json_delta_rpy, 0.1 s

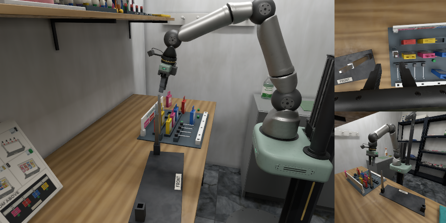R 579 59 287, 20 0 -98, 3 -100 0, 36. Base. Camera 306 994 573, 24 -89 -38, -96 -26 1

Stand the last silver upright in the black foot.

{"arm": {"position": {"x": 1.5, "y": -3.7, "z": -4.9}, "rotation": {"roll": 0.1, "pitch": 0.0, "yaw": -0.3}}}
